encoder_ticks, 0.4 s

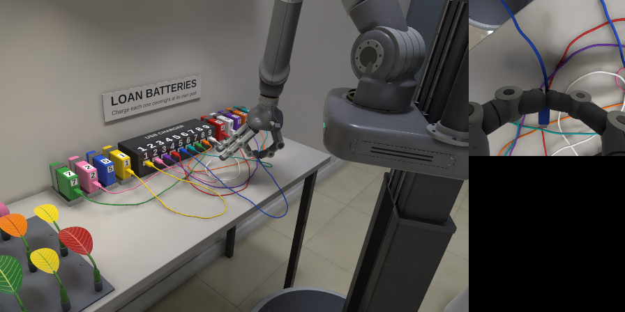R joints 44 38 8 141 138 -1 159, 330 -178 87, 5 5 -100, 90 42 7, 0, tips 0 -13 158, 30 123 158, 0 7 160, -30 122 159. Torso joints 868. Base. Camera 223 848 608, 16 -88 -46, -97 -22 8
2552,2481,2135,3648,3622,2032,3855,0,0,-13,158,30,123,158,0,7,160,-30,122,159,868,0,0,2048

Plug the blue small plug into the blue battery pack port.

2461,2508,2220,3571,3674,1942,3893,0,0,-5,153,30,125,156,0,-6,152,-30,126,155,868,0,0,2048
